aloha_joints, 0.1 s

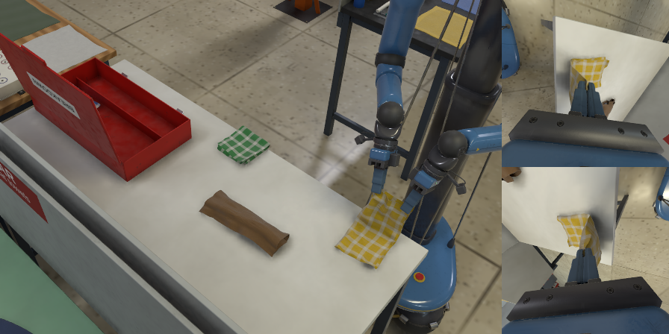R joints -31 -13 115 1 -69 -64, 416 -7 135, 47 30 -83, -87 0 -49, 3. L joints -23 -17 120 -6 -74 -68, 418 96 136, 48 -10 -87, 87 0 49, 5. Torso joints 827. Base. Camera 1457 400 1305, -52 -46 -72, -68 74 3
[-0.402, -0.290, 2.091, -0.102, -1.294, -1.188, 0.06, -0.546, -0.231, 2.015, 0.018, -1.196, -1.110, 0.03, 0.827, 0.000, 0.000, 0.000]

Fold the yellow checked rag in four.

[-0.353, -0.186, 2.019, -0.050, -1.414, -1.239, 0.05, -0.479, -0.133, 1.940, 0.098, -1.314, -1.159, 0.05, 0.827, 0.000, 0.000, 0.000]
